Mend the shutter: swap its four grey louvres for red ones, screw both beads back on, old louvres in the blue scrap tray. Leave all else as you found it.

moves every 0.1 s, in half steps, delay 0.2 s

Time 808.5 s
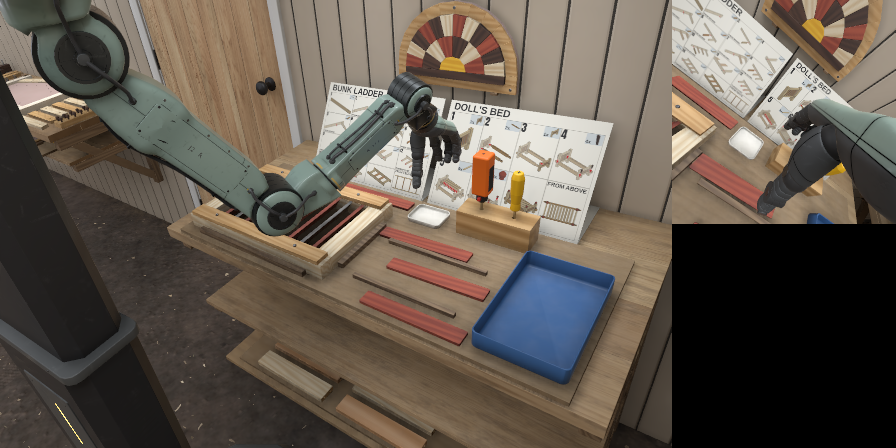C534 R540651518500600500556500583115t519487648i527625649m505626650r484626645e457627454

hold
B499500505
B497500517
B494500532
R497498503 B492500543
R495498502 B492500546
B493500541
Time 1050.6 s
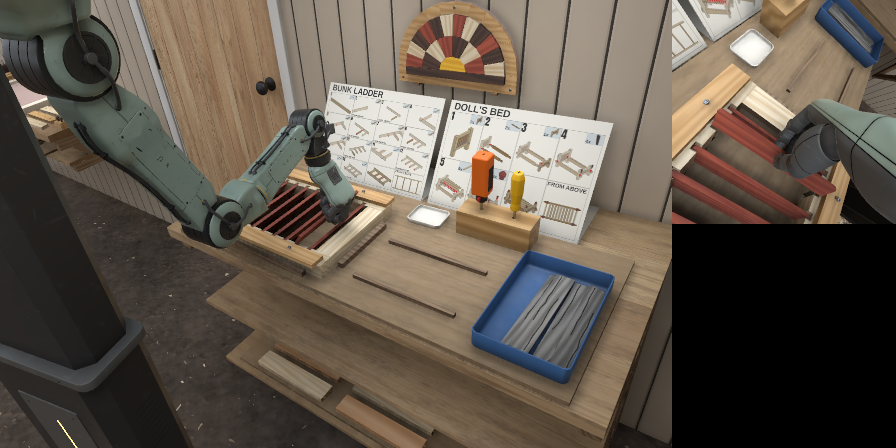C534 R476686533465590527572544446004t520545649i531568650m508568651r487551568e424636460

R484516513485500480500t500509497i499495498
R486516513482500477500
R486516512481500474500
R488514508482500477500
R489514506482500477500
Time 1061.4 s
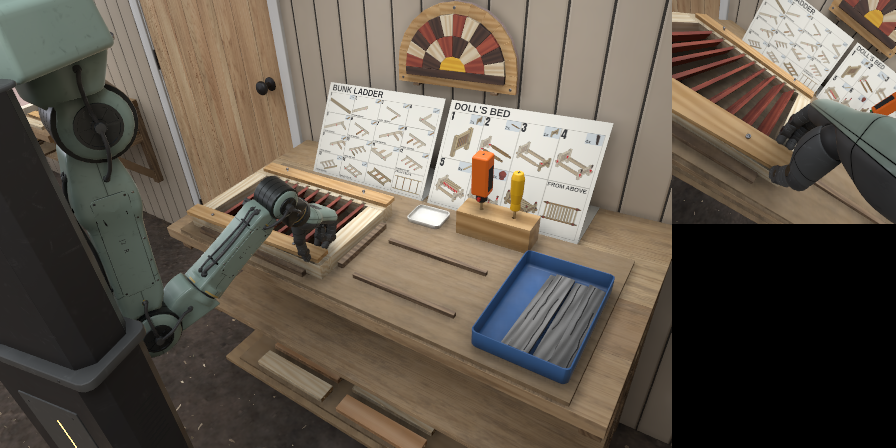C534 R466687498493600506559500581038t519527649i531583650m508584649r486551568e393666421

Rt501514497i499493498m500495499
Rt501508498i499496499m500498500r500500501
Rt500505499i500499499m500499500r500499503
hold
R498510499r500499504
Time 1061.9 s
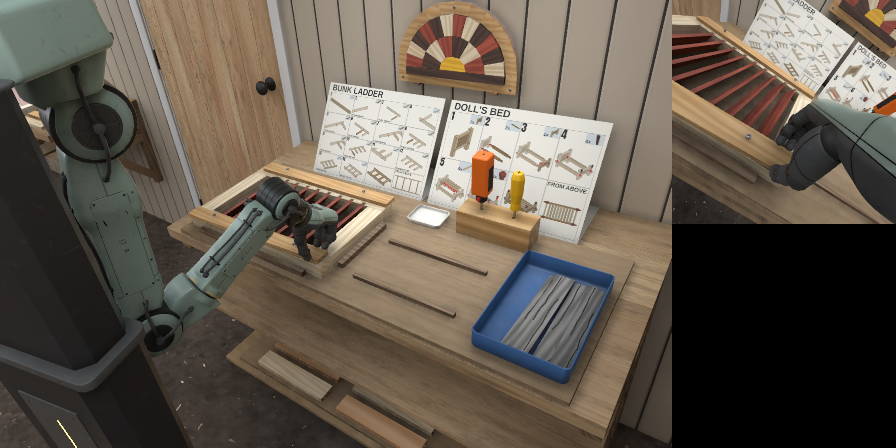C534 R467688498492599506558500581034t520529648i531581650m508583649r486551568e394666421

Rr500499503
hold
Rr500499501
Rr500500501
hold
hold
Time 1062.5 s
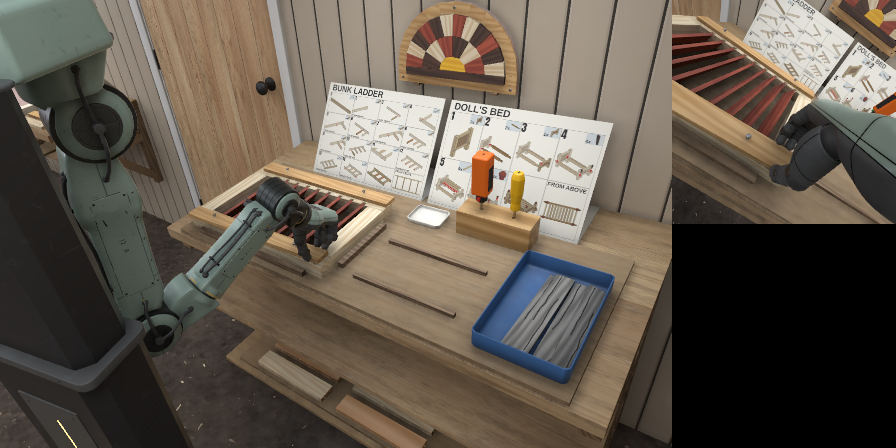C534 R467688498492599506558499581036t520528648i531582649m508584649r486549574e394666421

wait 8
R500500500500500500500
hold
hold
hold
R500500500i500498500m500498500
hold
Rt500504499
Rm500497499
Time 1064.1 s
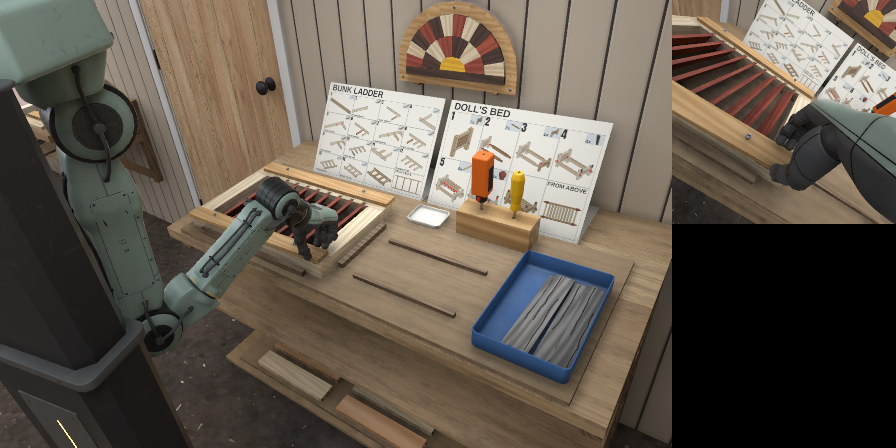C534 R467687498492599506558499581034t520530648i531581649m508584649r486550574e394666421

Rt500503499
Rt500500501i500502501m499500500r500500501
Rt500493501i500508501m500505501r500499504
Rt500487501i500512501m500509501r500499505
Rt500486501i500510500m500509500r500499504
Rt500490501i500506500
Rt500497500m500502500r500500501
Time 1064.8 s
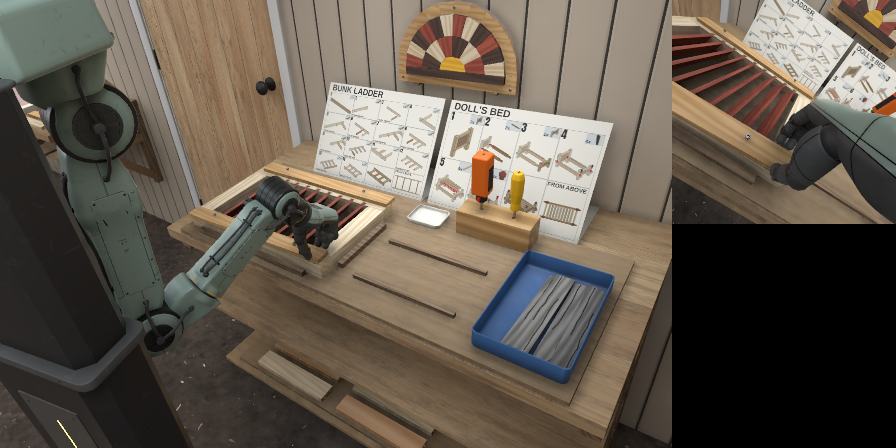C534 R467687498492599506558499581040t520528648i531587650m508587650r486549578e394666421

hold
R500498500
R494482504t500498500i500502500m500502500
R485462509
R464468524498500499500
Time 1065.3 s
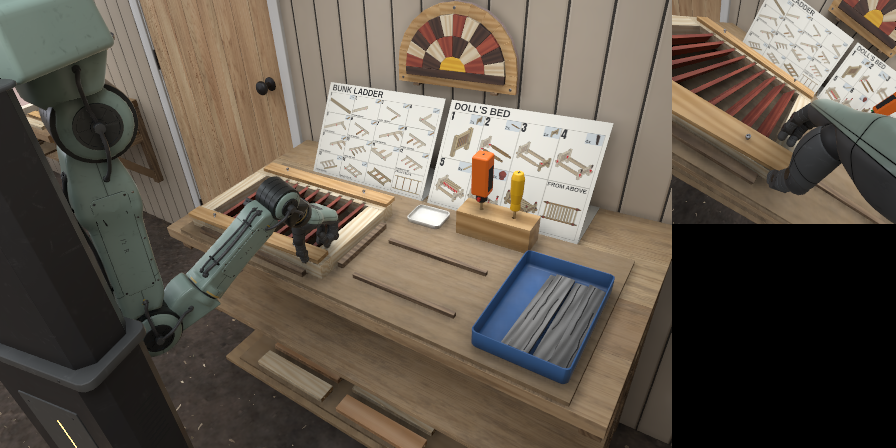C534 R466687498492599506558500581054t520519649i531593650m508593650r486548580e394666421

R442486543
R430496551498500499500
R428498552498500499500
R430498551499500497500
R430498551
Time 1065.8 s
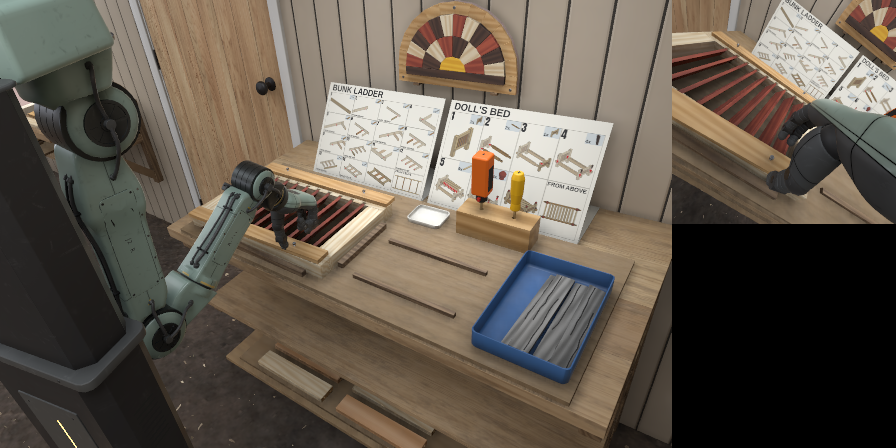C534 R453681507493600505558500581058t520517649i531594650m508595650r486548580e395666420

R429498552500500500500
R429498552498500499500
R427498553
R421498557498498499500
R418498558499498497500
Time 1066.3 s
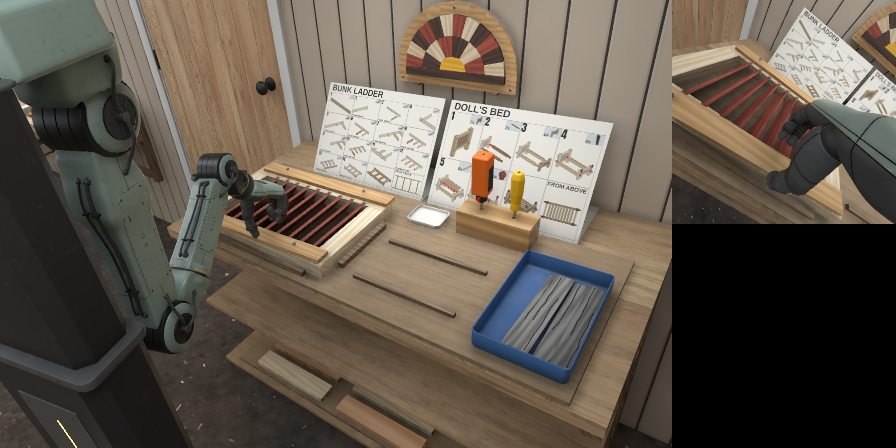C534 R433681522496600503559500581058t520517649i531594650m508595650r486548580e399666421

R414498563499500497500
R407496569498500499500
R404496572498498499500
R403498569498498499500
R418508558498500499500
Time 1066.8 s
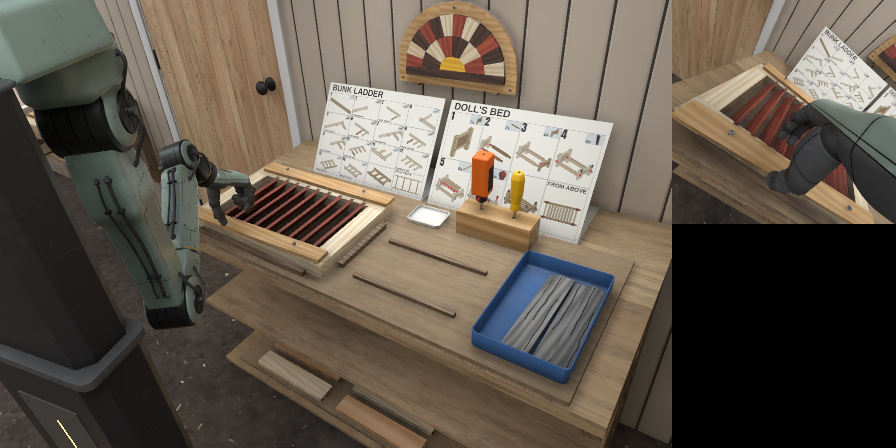C534 R408680539499600501559500581058t520517649i531594650m508595650r486548580e401666435

R443522541
R472522520
hold
hold
R503500499
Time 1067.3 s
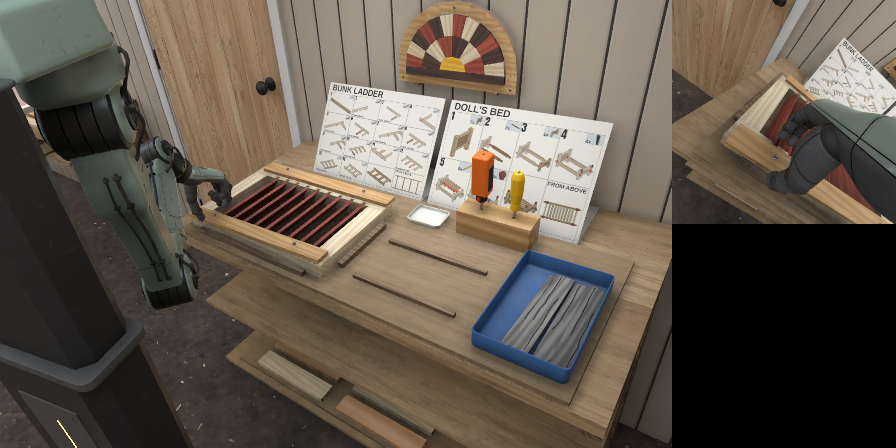C534 R392684551500600500559500581058t520517649i531594650m508595650r486548580e396664449

hold
R499510502
R499522502501500498500t500501500i500499500m500499500
R500526500t500504500i500496500m500496500
R500524500t500505500i500498500m500498500r500500499
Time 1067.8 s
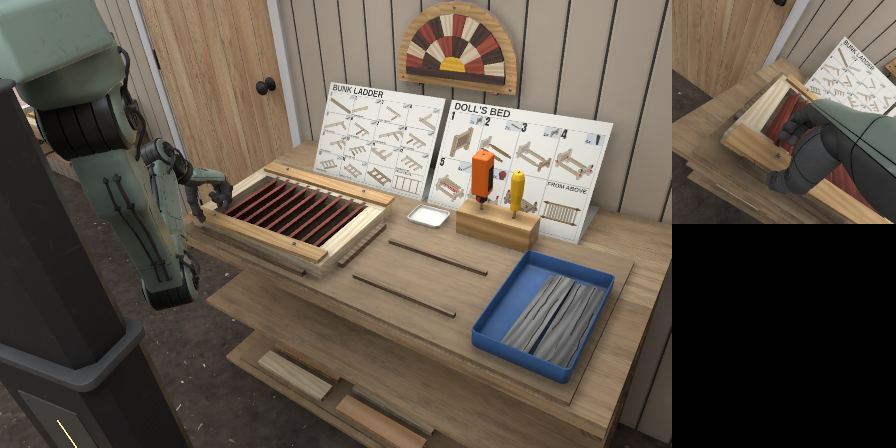C534 R392685551500600500559500581058t520517649i531594650m508595650r486548580e397664448

R499516502t499500500r501500500
R500506500t500501500i500499500m500499500r500500501
Rt500506499i499495499m500496499r500500499
Rt501512498i499493499m500494499r500500496
Rt501516497i499491498m500492498
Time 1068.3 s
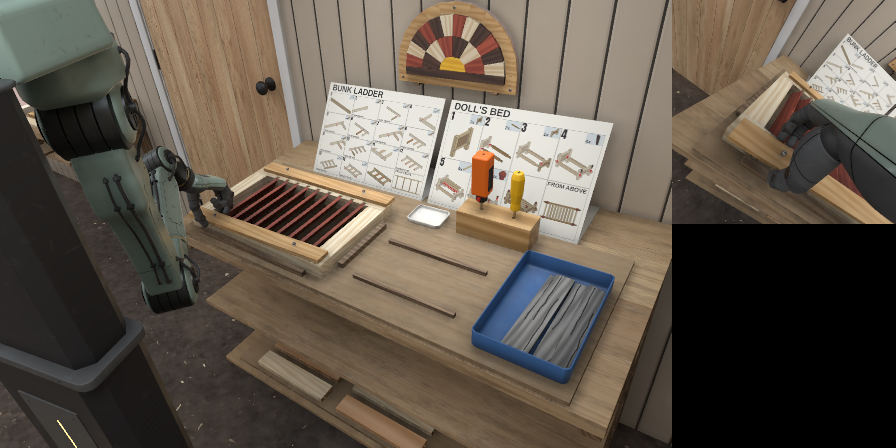C534 R392689551500600500559500581052t520521649i531591650m508592650r487548580e397665446

Rt500507499i500494499m500497499r500500496
Rt500506500i500495500m500495500r500500497
R500498500499500502500t500508499r500500497
R500490500502500505500t500510498i500494499m500494499r500501497
R503484503506500507500t501513498i500493499m499492498r500501497
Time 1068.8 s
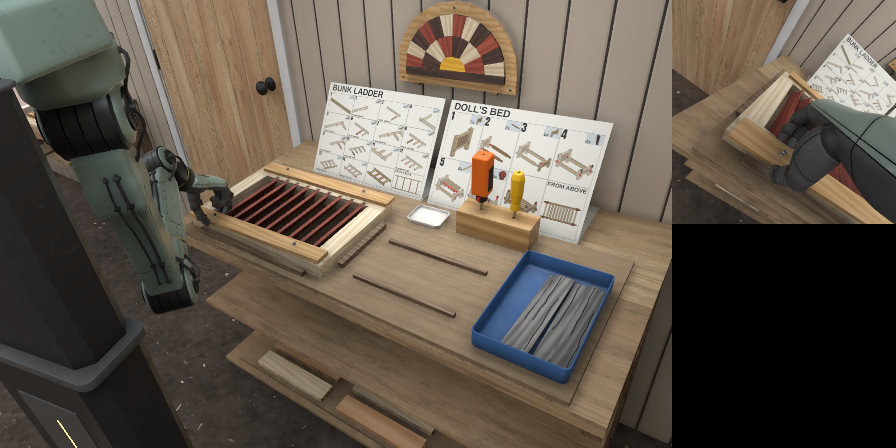C534 R392689551500600500559500581040t520528648i531587650m508587649r487548574e397665446

R509488510505504504500t501514497i499492499
R512494514502508501500t501515497m500492498r500501498
R507498509t501517497i499491499m500491498r500501498
hold
Rt501517496r499501498
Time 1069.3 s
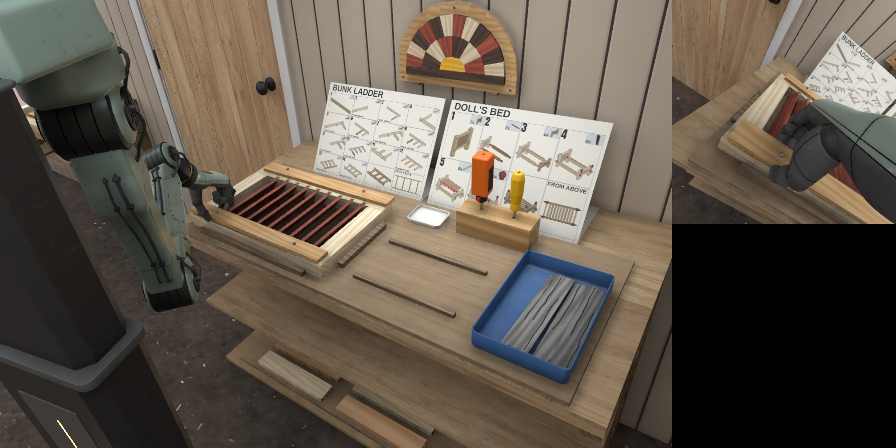C534 R394687553497600503561500579039t520528648i530586650m508586649r487550570e397664447

R500498500500500500500
hold
R502502501
R500504500
R500506500499500497500
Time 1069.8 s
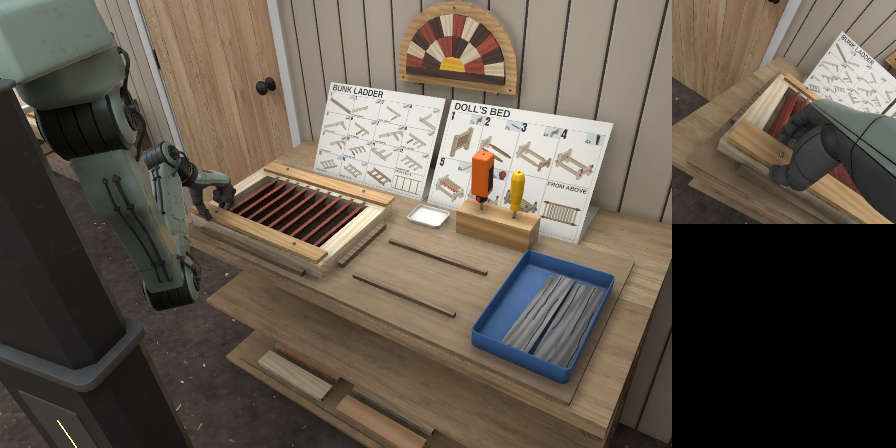C534 R394687553497600503561500579039t520528648i531586650m508586650r486551568e397664448

R500506500497500497500
R498508499495500496500
R498508499
R500504500499500497500
hold
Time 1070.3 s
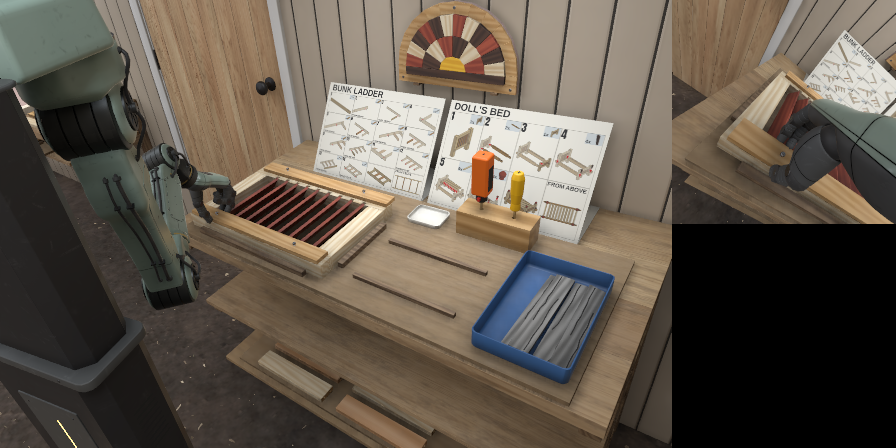C534 R394689553499600500561500579039t520528648i531586650m508586650r486551568e397664449

hold
Rt501511498i499495499m500494499
Rt500503500i500499500m500499500
Rt500499500i500501500m500501500
hold
Ri500501500m500501500
Rt500499500i500501500m500501500
Rt500497500i500504500m500504500
Rt500493500i500506500m500506500r500498504
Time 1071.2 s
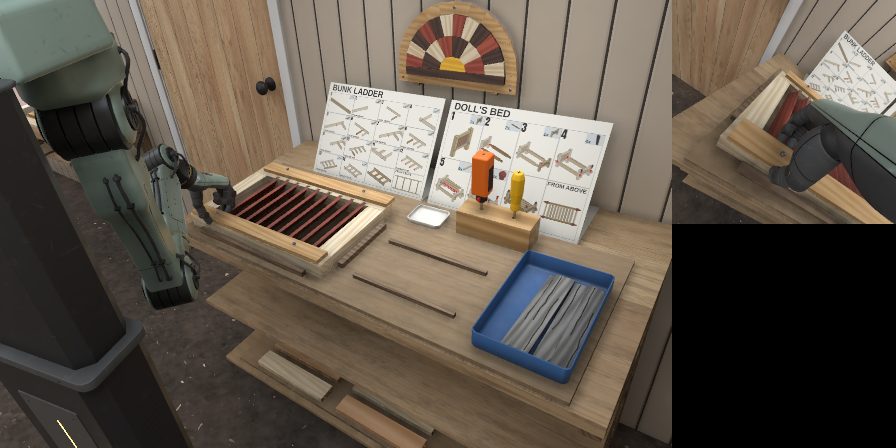C534 R394689553500600500561500579043t520526649i531587651m508588650r486551568e397664449

Rt500494500m500504500r501497507
Rt500497500i500502500r501497508
Rr500499507
Rr500500505
R502492501t500498500i500501499m500502499
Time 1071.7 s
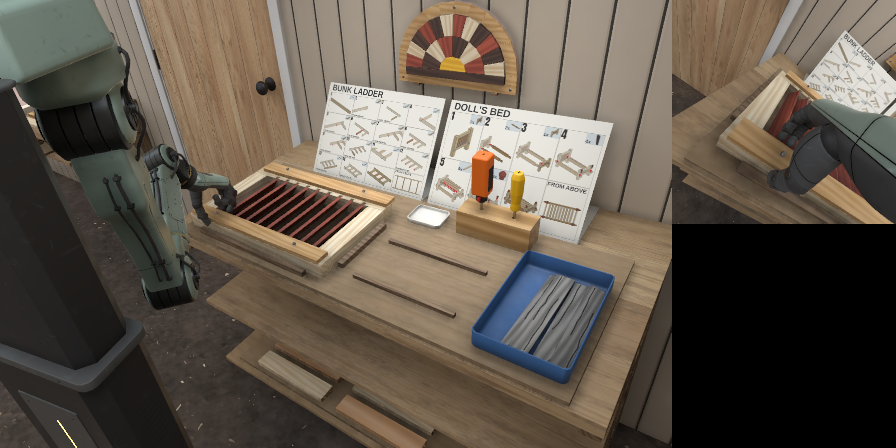C534 R394689553500600500561500579054t519520649i531593651m508593650r487548575e397664449

R504466506
R515452520m500502500
R543466551i500501500
R567486577
R577494590
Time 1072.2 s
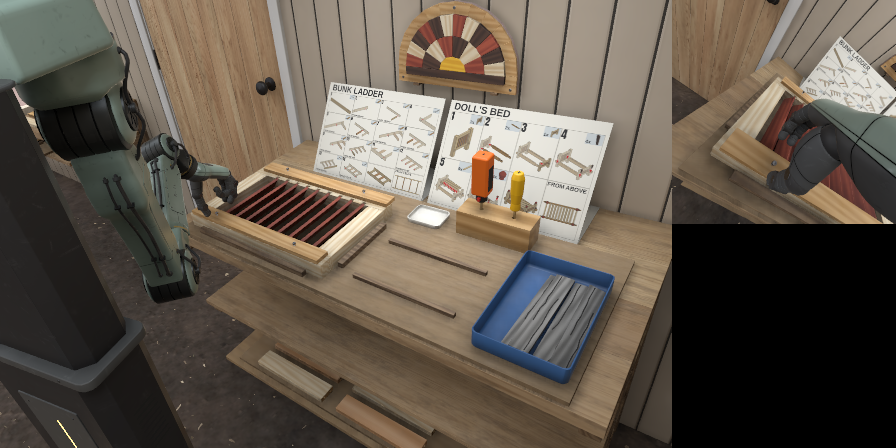C534 R397682557500600501561499579058t519518649i531594650m508595650r487548579e396663453

R578496592500500500500r500500501
R579496591
R579496591
R579496591
R579496591
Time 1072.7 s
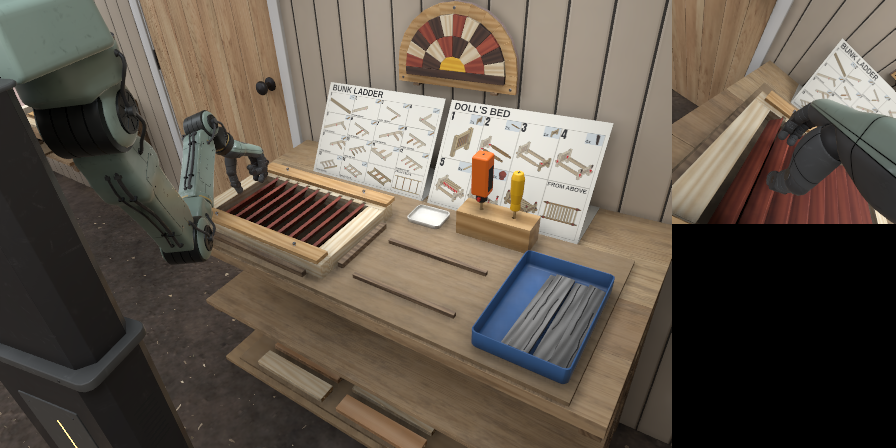C534 R418681581500600499561501579058t519518649i531594650m508595650r487548580e401656473

R579496591
R571500583
R552512562
R532520538
R513516516
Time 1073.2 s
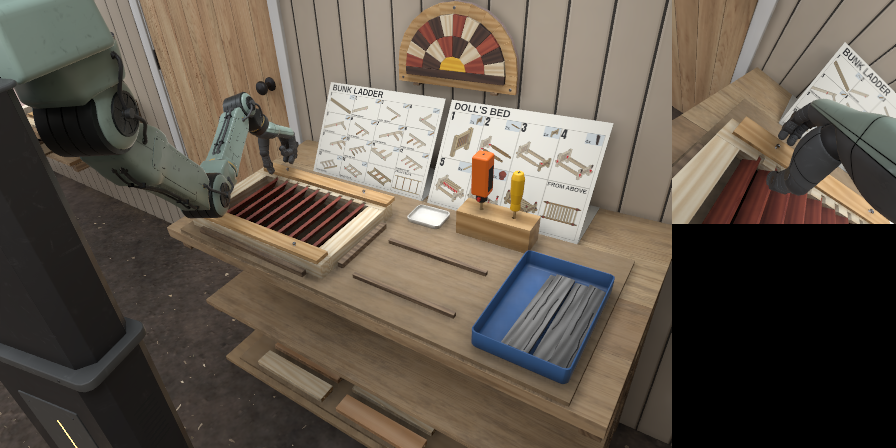C534 R438681605500600499561501579058t519518649i531595650m508595650r487548580e411641494

hold
hold
R499512502
R498526506t500502500i500499500m500498500
R498528504t500501500i500500501m500499500
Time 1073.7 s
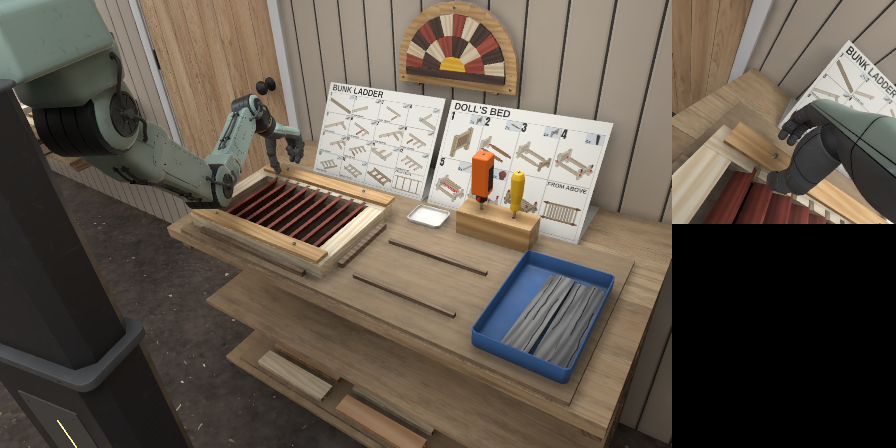C534 R441683609500600500561500579058t519518649i531595650m508595650r487548580e413637498

R499522502t500505500i500498500m500498500r500500499
R500514500t500501500i500499500r500501500
Rt500501500i500499500
Rt500508499i500495499m500496499r500500498
Rt500501500i500498500m500499500r500499500
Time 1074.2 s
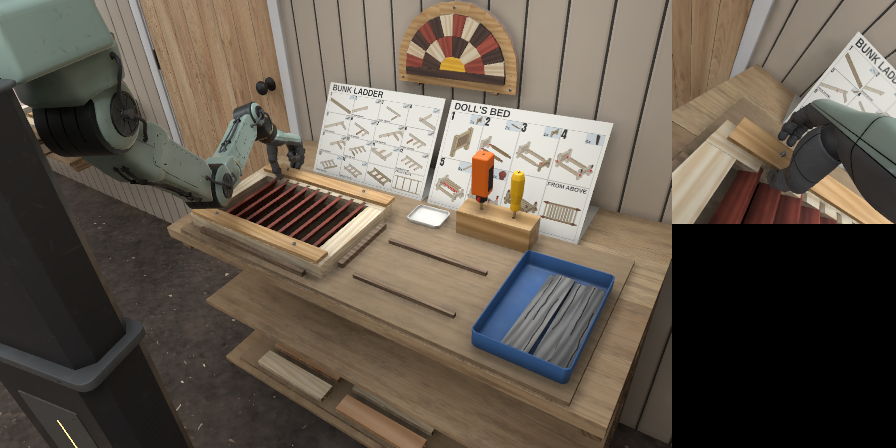C534 R440689609500600500561500579053t520521649i531593650m508593650r487549580e413637498

Rt500502500i500496500m500496500
Rt500503500i500496500m500496500r500500501
Ri500495500m500495500
Ri500495500m500496500
Rt500498500i500501500m500496500
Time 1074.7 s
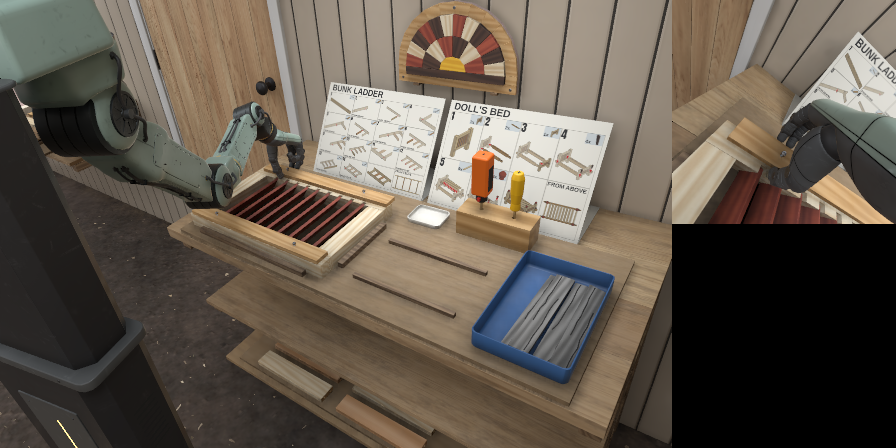C534 R440689609500600500561500579044t520525648i531587650m508588649r487548580e413637498

Rt500503500i500499500m500499500
Rt501511498i499496499m500497499r500500497
Rt501518497i499492499m499494498r500500496
Rm499493498
R500498500t501517496i499491498m500491497r500500496
R501492498503500503500i499490498
R501484498506500507500r500500497
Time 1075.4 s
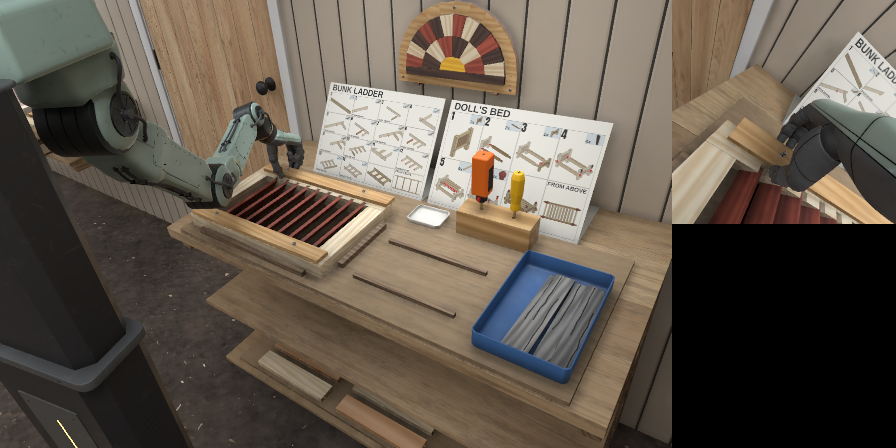C534 R440689609500600500561500579039t519527648i530586650m508586650r487548576e412637498

R493486497504498506500r500501497
R485492495501496503500
R479498493500494500500r500501497
R481498494500494500500
R489500495r500501498
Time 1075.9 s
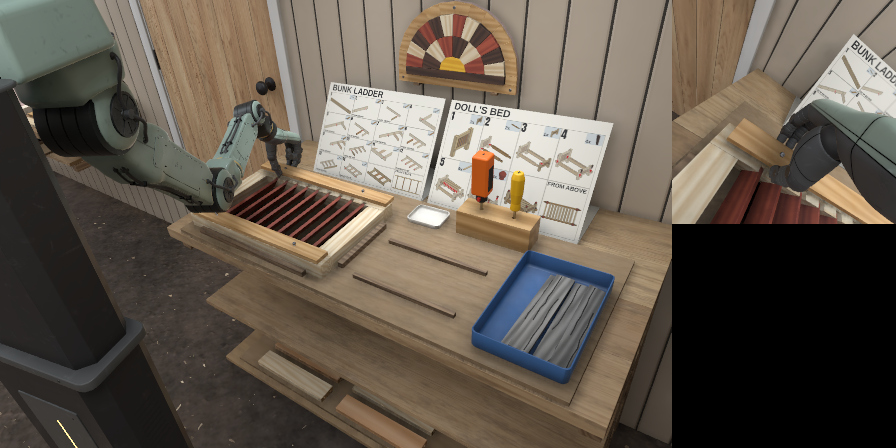C534 R439687609496600502560500580039t519527648i530585650m509585649r487549571e413639496

hold
Rr500502498
hold
hold
R499500502
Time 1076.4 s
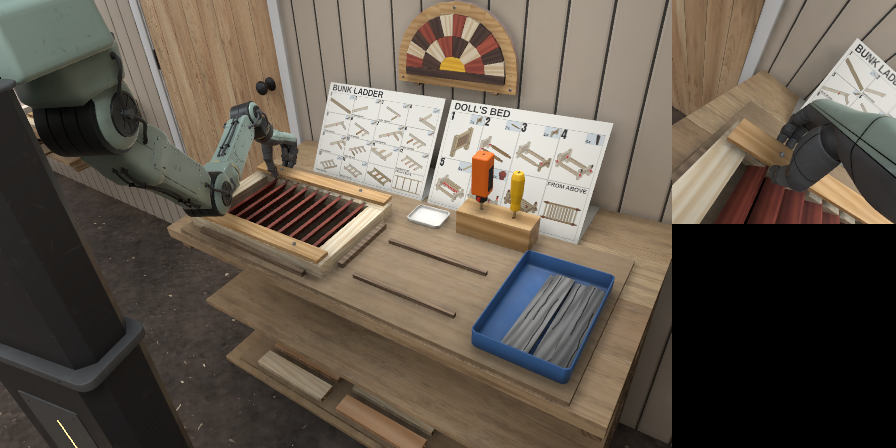C534 R436687608496600502558500581039t519527648i530585650m509585649r487551568e412640495

R499502502
R499504502499500497500
R499506502498500495500
R498508499498500495500
R498508499497500497500
hold
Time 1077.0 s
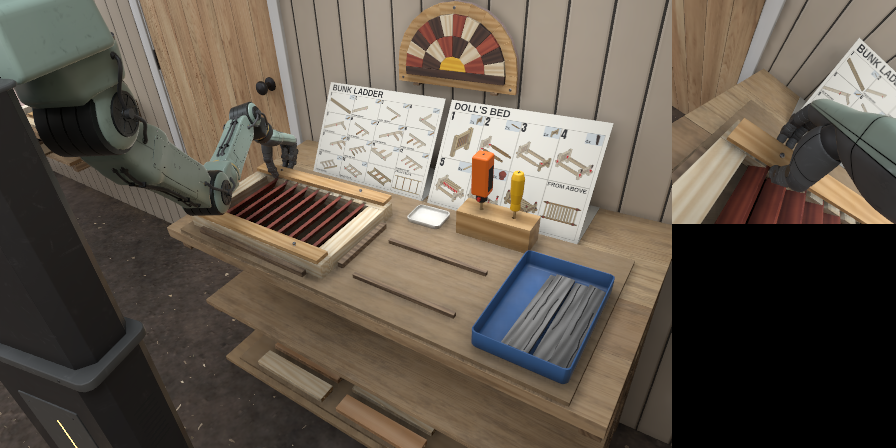C534 R436688608498600501558500581039t519527648i530585650m509585649r487552567e411640495

hold
R500500500
hold
R500500500t501513498i500493499m499494499
Rt500504500i500498500m500498500
Rt500499500i500501500m501500500
Rm500501500
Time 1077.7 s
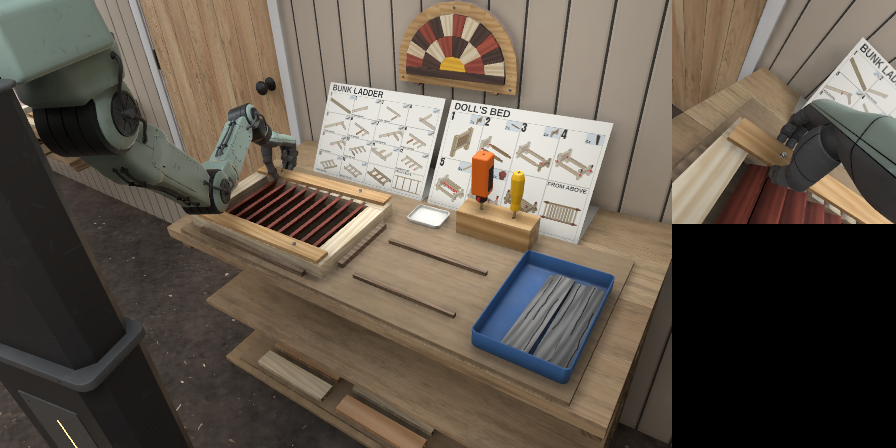C534 R436689608500600500558500581039t519527648i531585650m508585649r487552567e411639496

Ri500501500
Rt500500499i500501500m500501500
Rt500498500i500503500m500503500
Rt500494500i500506500m500506500r500499504
Ri500505500m500505500r500499506
Rr500499506
R501496498t500499500r500499506
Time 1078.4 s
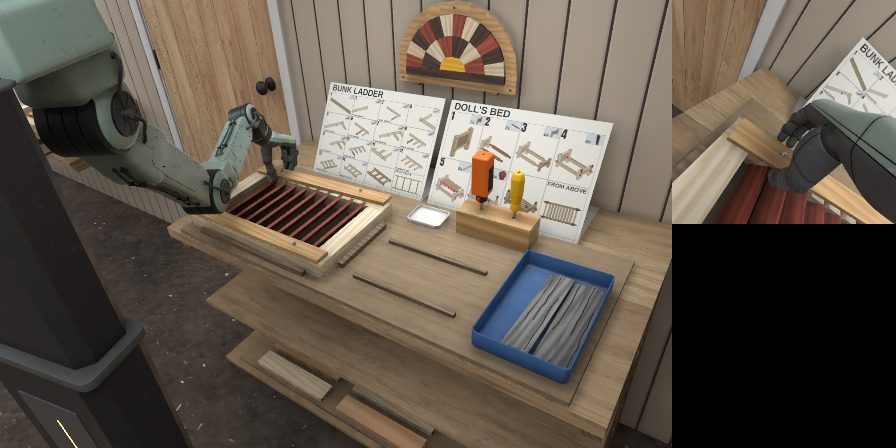C534 R436689608500600500558500581051t519522648i531591650m509591650r487551569e411639496

R506472496t500498501i500502500m500502500r500499506
R518450488r500498505
R550460465t500499500
R580484441
R597496431
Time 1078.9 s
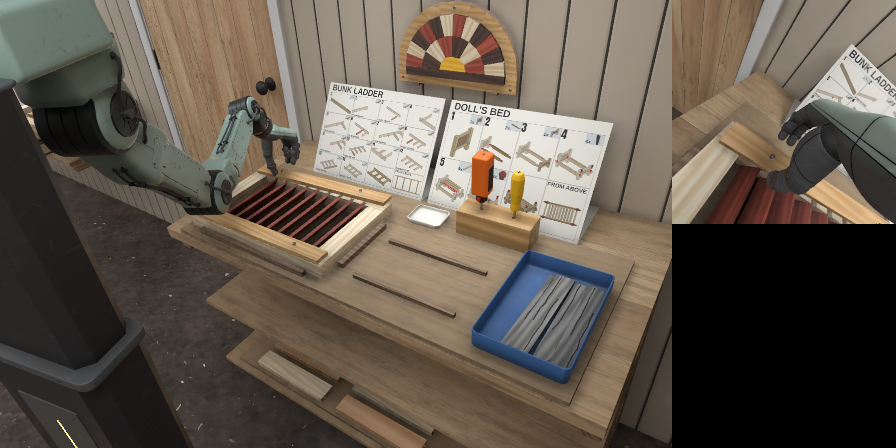C534 R439682606500600501558500581057t519518649i531594650m509594650r487549579e412640495

R601496428
R601498428
R601498428
R599498427498500499500
R598496429
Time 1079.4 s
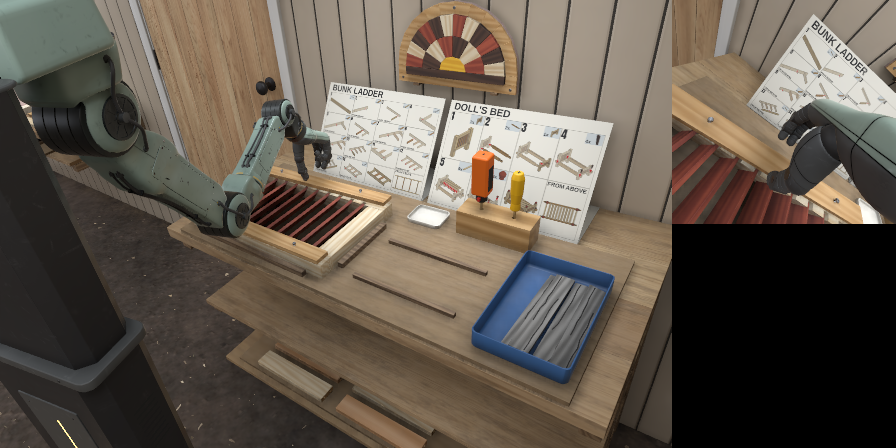C534 R466681587500600501558500581057t519518649i531594650m509595650r487548579e422647483

R600496430
R594500434
R572512448
R547522466
R522516484
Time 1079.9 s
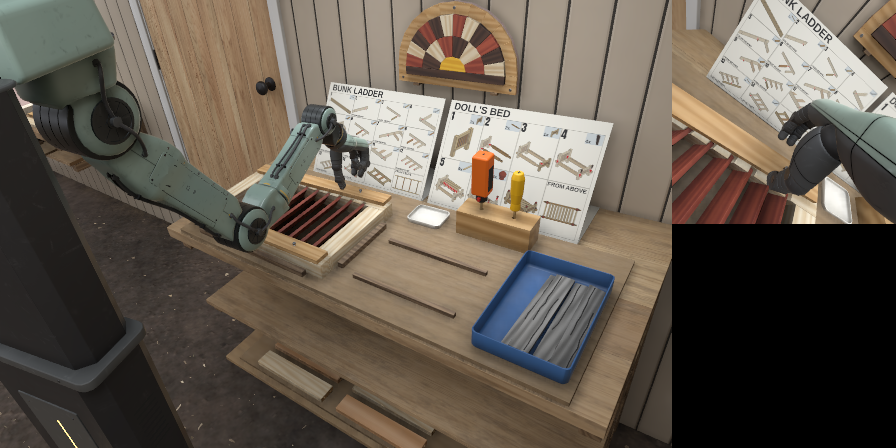C534 R493680568500600500558500582057t519518649i531594650m509595650r487548579e432650474

hold
hold
hold
R500514500
R500526500t500502500i500498500m499498500
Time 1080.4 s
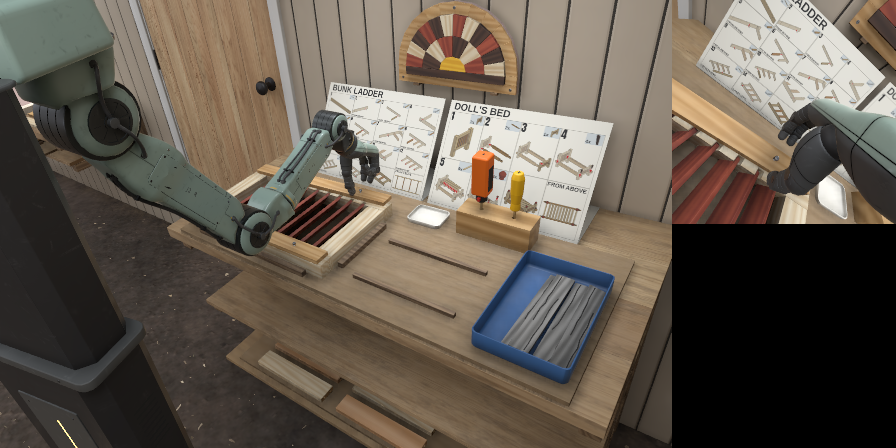C534 R497683565500600500558500581057t519518649i531594650m509595650r487548579e435651471

R500528500i500499500m499499500
R500522500t501508499i500496499m500496499r500500499
R500512500t500502500i500497500m500497500r500500501
R498504499t500505500i500497500m500497500r500501500
Rt500498500i500500501m500500501r500500501
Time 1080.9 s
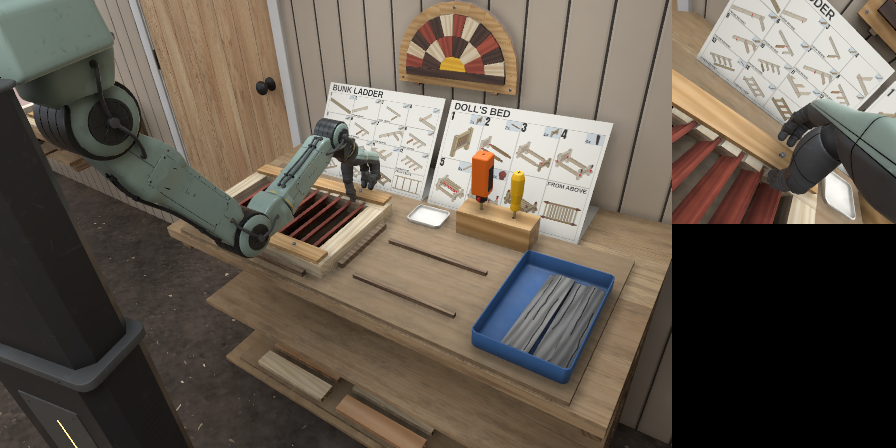C534 R497689565500600500558500581050t520523648i531591650m508592649r487548579e434651470

Rt500499500i500499500m500499500
Rt500502500i500496500m500495500
Ri500494500
Rt500504500i500495500m500495500
Rt500503500i500494500m500495500
Rt500502500i500498499m500499499
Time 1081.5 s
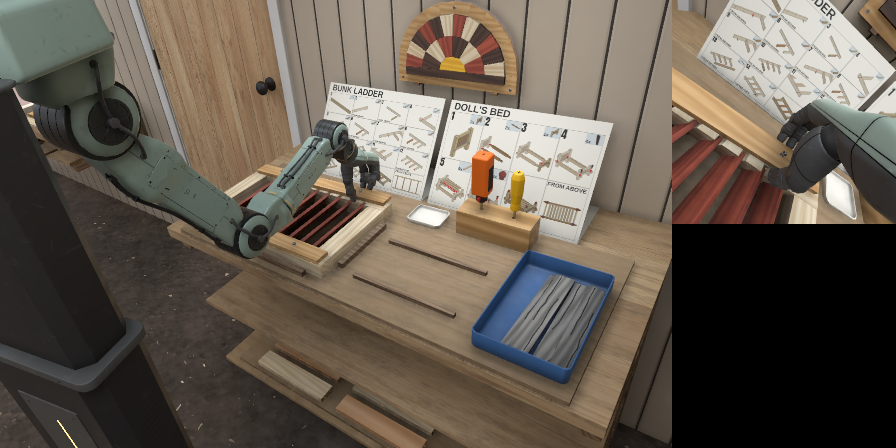C534 R497689565500600500558500581043t520524648i531587650m508587650r487548580e434651470

R500500500500498500500t500509499i499496499m500497499r500500497
Rt501516497i499493498m500494498r500500496
Rt501518496i499492498m500493497
R500492500499500497500t501518496i499490498m500491497r500500496
R499486502496502494500
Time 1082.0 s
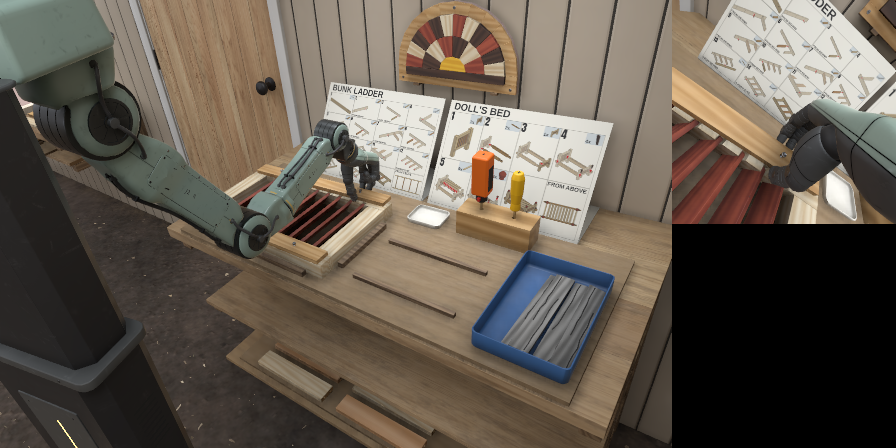C534 R497689565500600500557500582039t520526648i530584650m508585650r487548577e434651470

R494488498496502494500r500500497
R493492491497504497500r500501497
R490494487498506499500
R490496487500506500500r500501497
R493500491
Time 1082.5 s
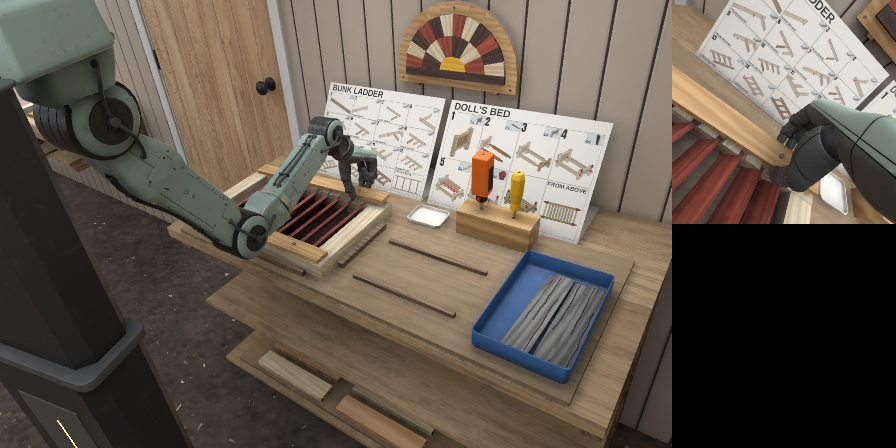C534 R496687563504600497560500580039t520526648i530584650m509584649r487549572e432652470

Rr500501497
hold
hold
R501500503r500502499
R502502505
R501506503502500501500
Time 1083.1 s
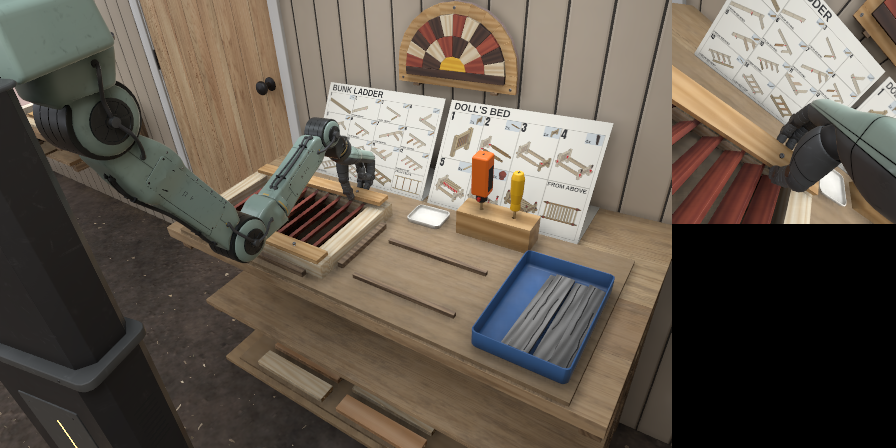C534 R495687562503600497561500579039t520526648i530584650m508584649r487550568e431653469

R500508500503500503500
R501510498503500503500
R501508498503500503500
hold
R500500500502500501500
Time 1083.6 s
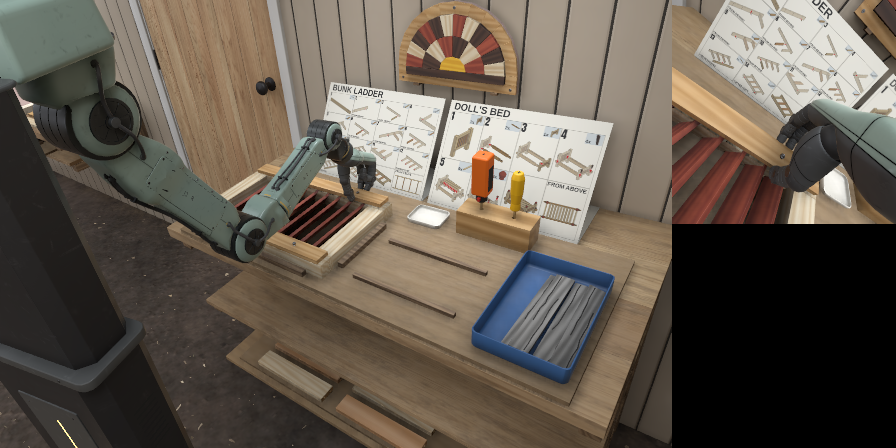C534 R495688562502600499561500579039t520526648i530584650m509584649r487552567e431653469

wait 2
Rt501513498i500493499m499494499
Rt500504500i500498500m500498500
Rt500499500i500501500m501500500
Rm500501500
Ri500501500
Rt500499500i500501500m500501500
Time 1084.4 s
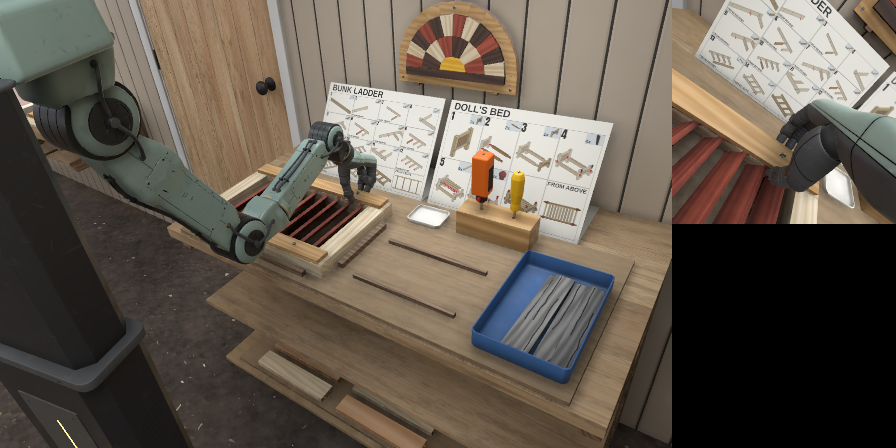C534 R495689562500600500561500579042t519524649i531586650m509586650r487552567e432653468

Rt500497500i500503500m500503500
Rt500494500i500506500m500506500r500498503
Rt500495500r500497507
Rt500498500r500497508
Rr500498507
Rm500501500r500499505
R500498500t500503500i500497500m500498500r500500504
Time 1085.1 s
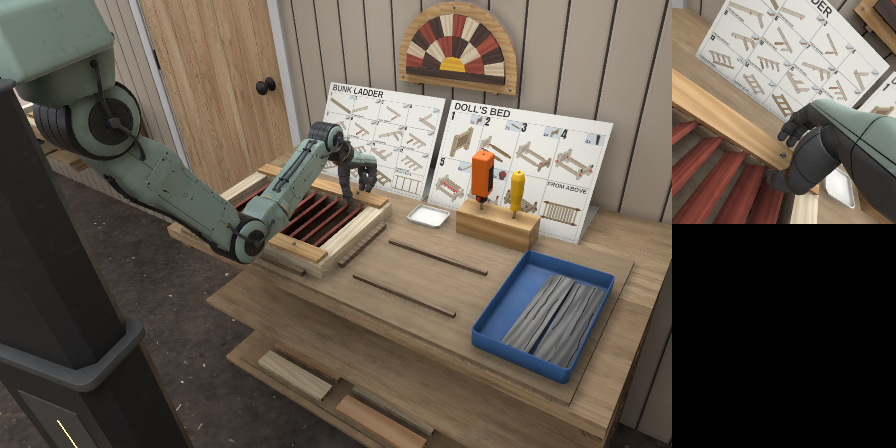C534 R495689562500600500561500579054t519519649i531592650m508592650r487549574e431653468

R500484500t500506500i500494500m500494500
R500470500t500509500i500491500m500491500
R500466500t500511500i500490500m500489500
R500470500t500511500i500494500m500489500
R500482500t500508500i500494500m500494500
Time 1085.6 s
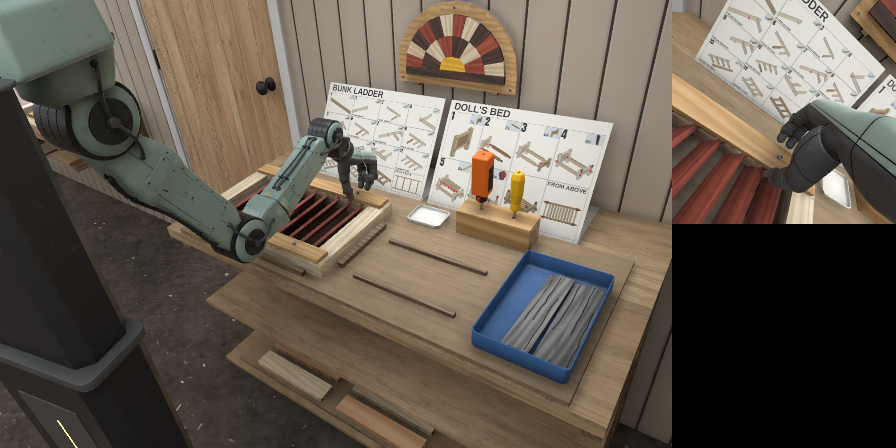C534 R495686562500600500561500579043t519525649i531586650m508587650r487548579e432653469

Rt500503500i500495500m500496500
Ri500498500
Rt500506499i499496499m500496499r500500499
Rt499500500i500499500m500500499r500500501
Rt500494502i500507502m500504501
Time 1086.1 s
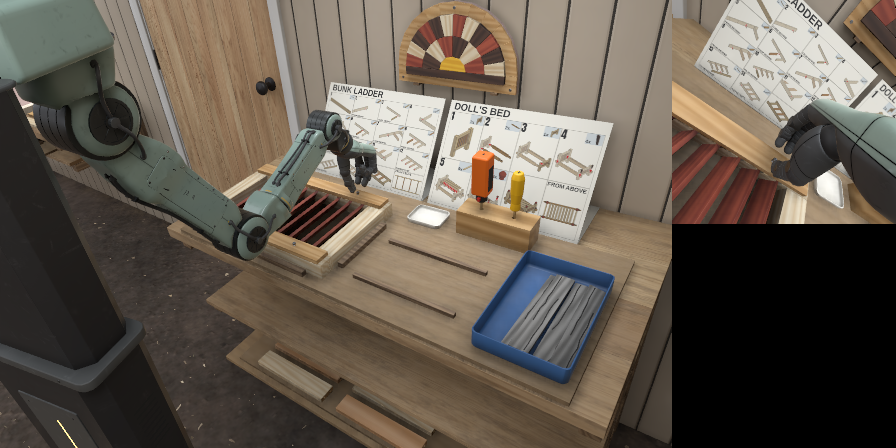C534 R495682562500600500561500579022t520535649i531577650m508576650r487548580e433652470

Rt500479503i500520503m500515503r500497515
Rt500464501i498534502m499532503r498512545
Rt500461498i497534499m497537501r496555562
Rt501473497i497525497m497534497r497575546
Rt500485497i498515496r499563517
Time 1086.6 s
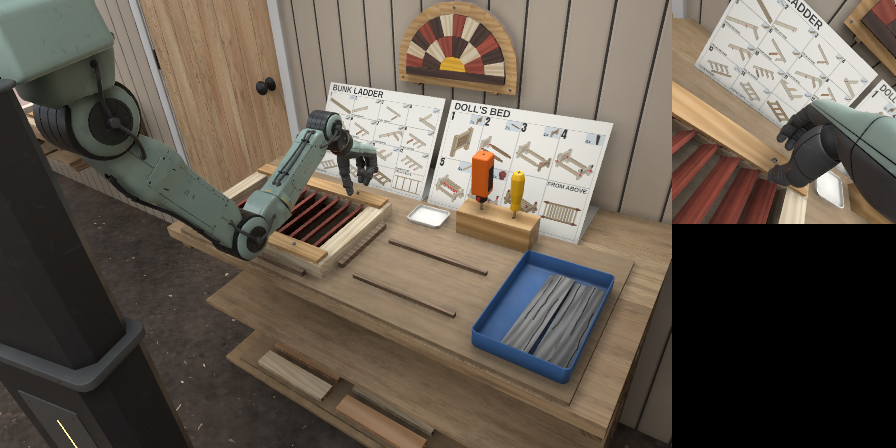C534 R495682562500600500561500579058t519517651i530596653m508591653r486546600e433652470

Rt500493498i499508498r501524500
Rr501510498
R503496499t500504501i500500499m500498500r500501499
R518478493497500497500t500509501i500494500m500494500r500497500
R537456485492500494500t500512501i500491501m500491500r500492500
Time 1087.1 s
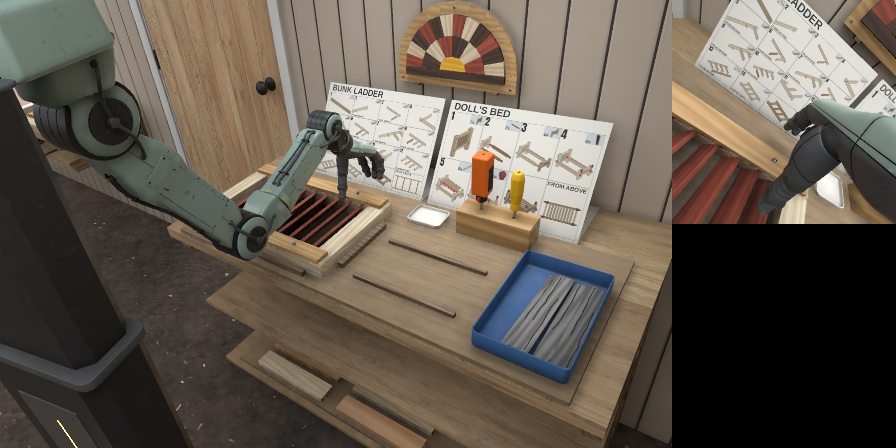C534 R495682562500600500561500579115t519487648i527624649m505625650r484622646e433652470

R553440477487498490500t500511500i500491500m500490500r500490500
R565436471484498487500t500510500i500490500m500490500r500490500
R575446467481498483500t500510500i500490500m500490500r500489500
R583462464476498479500t500505500i500495500m500490500r500490500
R590478463471496477500t500505500i500495500m500495500r500495500
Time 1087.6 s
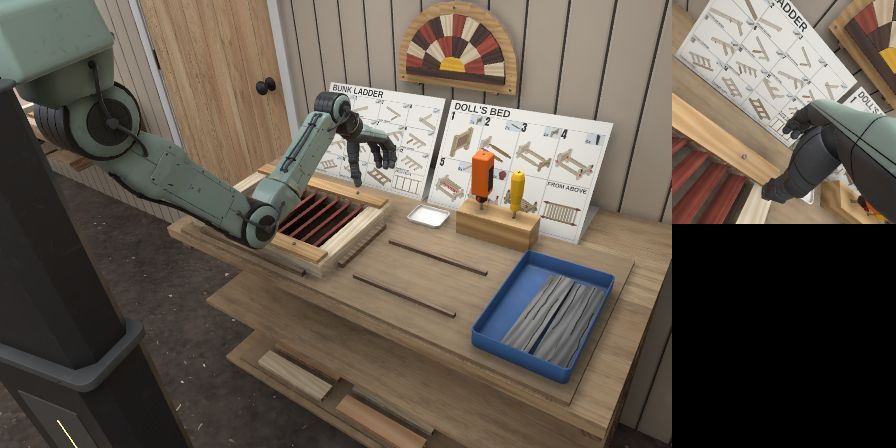C534 R507670557508599491561502580090t520503649i527611650m505612650r484613645e439647474

R594490460470496474500t500499500i501500500m499500500r500497500
R594498460471496472500t500504500i500497500m499500500
R594502460469496471500t500500499i500498500m500498500
R595502461469496471500t500502500m500499500
R594506460469496471500t500509500i500494500m500496500
